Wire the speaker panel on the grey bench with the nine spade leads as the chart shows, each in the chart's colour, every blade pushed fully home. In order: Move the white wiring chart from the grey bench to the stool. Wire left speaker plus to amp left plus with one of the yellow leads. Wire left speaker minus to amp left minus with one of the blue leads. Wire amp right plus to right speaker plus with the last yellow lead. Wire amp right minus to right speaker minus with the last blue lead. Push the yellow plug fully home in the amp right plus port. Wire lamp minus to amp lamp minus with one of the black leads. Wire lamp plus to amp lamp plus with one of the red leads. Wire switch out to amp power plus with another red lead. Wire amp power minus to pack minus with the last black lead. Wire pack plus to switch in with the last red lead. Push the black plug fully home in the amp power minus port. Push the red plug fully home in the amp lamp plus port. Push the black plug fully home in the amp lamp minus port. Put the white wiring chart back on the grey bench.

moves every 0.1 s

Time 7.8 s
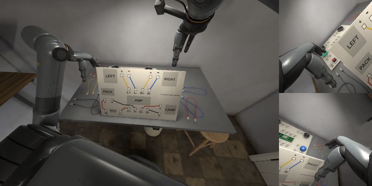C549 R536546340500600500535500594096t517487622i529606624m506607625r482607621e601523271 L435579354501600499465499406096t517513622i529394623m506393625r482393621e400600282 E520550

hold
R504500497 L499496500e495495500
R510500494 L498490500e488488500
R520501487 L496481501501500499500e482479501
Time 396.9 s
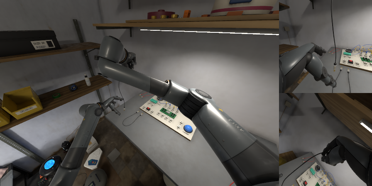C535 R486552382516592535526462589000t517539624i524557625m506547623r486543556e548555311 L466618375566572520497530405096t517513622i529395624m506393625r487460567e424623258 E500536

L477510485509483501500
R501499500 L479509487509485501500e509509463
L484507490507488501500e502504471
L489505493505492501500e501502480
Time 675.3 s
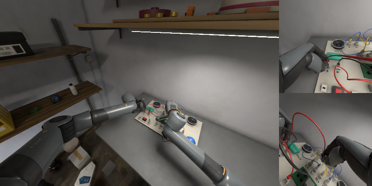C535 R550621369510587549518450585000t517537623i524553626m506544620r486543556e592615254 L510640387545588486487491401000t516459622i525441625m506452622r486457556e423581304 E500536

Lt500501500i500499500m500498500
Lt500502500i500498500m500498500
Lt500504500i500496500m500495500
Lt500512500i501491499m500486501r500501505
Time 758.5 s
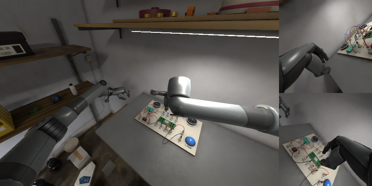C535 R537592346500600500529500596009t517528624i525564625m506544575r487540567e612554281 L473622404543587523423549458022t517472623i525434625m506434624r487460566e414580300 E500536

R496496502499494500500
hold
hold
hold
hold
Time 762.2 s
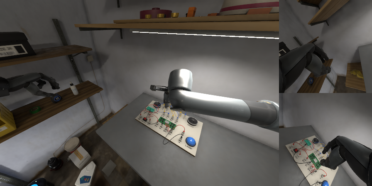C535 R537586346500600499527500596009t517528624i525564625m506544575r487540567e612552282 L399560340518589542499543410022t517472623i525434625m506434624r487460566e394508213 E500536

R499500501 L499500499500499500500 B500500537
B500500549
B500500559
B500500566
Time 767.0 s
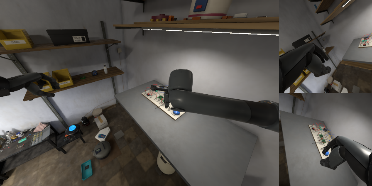C535 R537586346501600499527500596009t517528624i525564625m506544575r487540567e612552282 L400560340518589542499543410022t517472623i525434625m506434624r487460566e395508212 E500536

R501500500 B500500429
L501499500 B500500426
B500500424
B500500421
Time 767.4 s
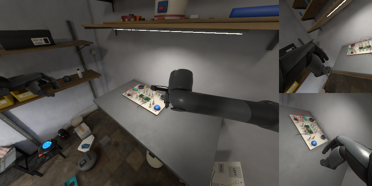C535 R537586346501600499527500596009t517528624i525564625m506544575r487540567e612552282 L400560340518589542499543410022t517472623i525434625m506434624r487460566e395508212 E500536

B500500418
B500500416
B501500414
B501500413
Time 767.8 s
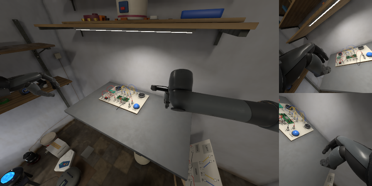C535 R537586346501600499527500596009t517528624i525564625m506544575r487540567e609552286 L400560340518589542499543410022t517472623i525434625m506434624r487460566e395508209 E500536

L501500500 B500500413
B500500413
B500500412
B500500412
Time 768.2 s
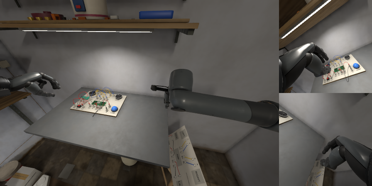C535 R537586346500600499527500596009t517528624i525564625m506544575r487540567e609552286 L400560340518589542499543410022t517472623i525434625m506434624r487460566e395508209 E500536

B500500413
B500500416
B500500417
B500500418
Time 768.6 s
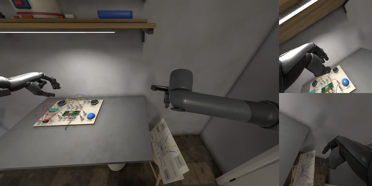C535 R537586346500600499527501596009t517528624i525564625m506544575r487540567e610552285 L400560340518589542499543410022t517472623i525434625m506434624r487460566e395508209 E500536

B500500421
B500500425
B500500428
B500500431
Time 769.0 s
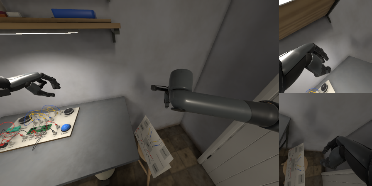C535 R537586346500600499527501596009t517528624i525564625m506544575r487540567e610552285 L400560340518589542499543410022t517472623i525434625m506434624r487460566e395508209 E500536

B500500435
B500500439
L499500499 B500500444
B500500448
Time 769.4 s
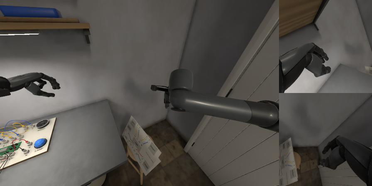C535 R537586346500600499527500596009t517528624i525564625m506544575r487540567e610552284 L399560340518589542499543410022t517472623i525434625m506434624r487460566e394508210 E500536

B500500453
B501500458
R499500500 B501500464
B500500469
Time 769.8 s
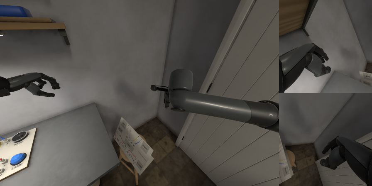C535 R537586346500600499527500596009t517528624i525564625m506544575r487540567e611552282 L399560340518589542499543410022t517472623i525434625m506434624r487460566e394508212 E500536

B499500474
R499499499 L499499499 B500500480
L499499498 B500500485
L499500499500499500500 B500500491
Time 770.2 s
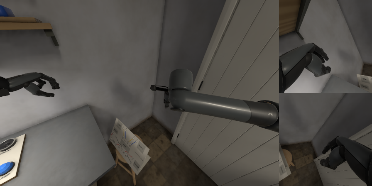C535 R537586346500600499527500596009t517528624i525564625m506544575r487540567e611552283 L399560340518589542499543410022t517472623i525434625m506434624r487460566e395508212 E500536

R499500501
hold
hold
hold
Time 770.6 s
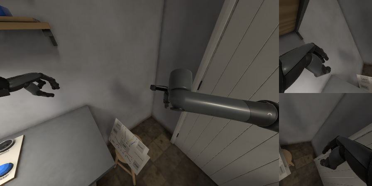C535 R537586347501600499527500596009t517528624i525564625m506544575r487540567e611552282 L399560340518589542500543410022t517472623i525434625m506434624r487460566e395508212 E500536

hold
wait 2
Rt500495501i501507502m500500505r500500501
Rt500482502i502521503m500504522r500498515
Rt500468500i503530501m500527542r500511540
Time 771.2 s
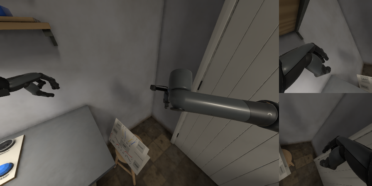C535 R537586347501600499527500596020t517522625i526573627m506544583r487539571e611552282 L399560340518589542500543410022t517472623i525434625m506434624r487460566e395508212 E500536

Rt500466497i503530497m500550541r497550552
Rt500476496i502522495m500557524r495566536
Ri501512497m500533507r496552512
Rt500495499m500517500
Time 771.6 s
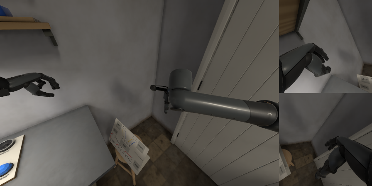C535 R537586347500600499527500596096t517489622i529605623m506601625r483599623e611552282 L399560340518589542500543410022t517472623i525434625m506434624r487460566e395508212 E500536

Rr499508498
hold
Rm500502500
R499501500t500503501i500497501m500496500r500497500
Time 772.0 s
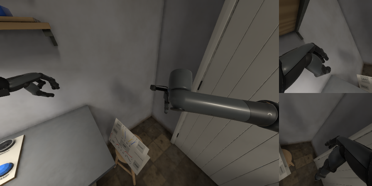C535 R537586347501600499527500596096t517487622i529606623m506607624r482607621e611552282 L399560340518589542500543410022t517472623i525434625m506434624r487460566e395508212 E500536

R494503501499501500500t500509502i499492501m500490500r501491500
R486506503498503501500t500511502i499489501m500488500r501488500
R474511506497505502500t500511501i499488500m500488500r501488500
R463516508496508502500t500511500i499488500m500488500r501488500
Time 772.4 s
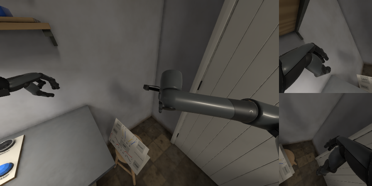C535 R528590348498600496532505594076t517500624i528592625m506592624r483592621e606555289 L399560340517589542500543410022t517472623i525434625m506434624r487460566e395508212 E500536

R454520510495509503500t500510500i499488500m500488500r501488500
R449522511495510504500t500510500i499488500m500488500r501488500
R447523510495511504500t500510500i500495500m500495500r500495500e450505530
R447523510494511503500t500499500i500499500m500499500r500496500e451495525
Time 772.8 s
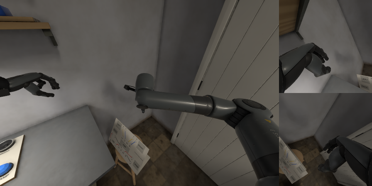C535 R506600353492599488547515587052t517512624i527580625m506580625r484581621e586560303 L399560340517589542500543410022t517472623i525434625m506434624r487460566e395508212 E500536

R448522511494510504500t500503500i500497500m500498500e447500521
R447522511495510504500t500500499i500498500e447507515
R447523511495511504500t500503500m500498500
R449523510495511504500i500499500
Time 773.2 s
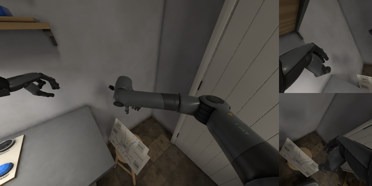C535 R486608357486597481557524578050t517512624i526579625m506579625r485579621e563562310 L399560340517589542500543410022t517472623i525434625m506434624r487460566e395508212 E500536

R454521509495510504500t500508499i500495499m500497499
R462517508497508503500t500502500i500500499m500499500
R473512506498505503500i500501500m500501500e470501497
R484507503499503502500e481495499
